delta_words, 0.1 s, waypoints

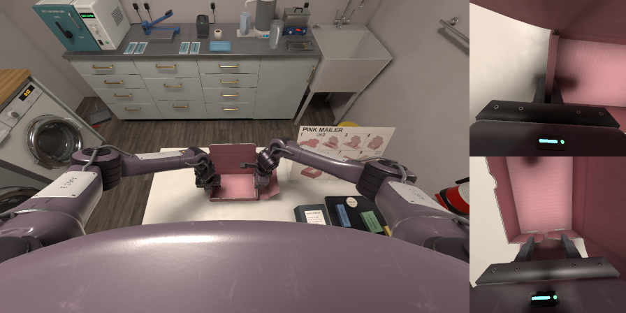R 105 762 305, -11 99 1, -3 -1 100, 54. L -119 813 284, 0 100 0, 100 0 2, 9. Base. Head 0 60. Camera 840, 0 87 50, 100 0 0

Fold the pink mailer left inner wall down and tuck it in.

R right 2 down 11 near 5 tipnear 1 open 1 L left 1 down 19 tipleft 1 close 4 B501500500 E502498
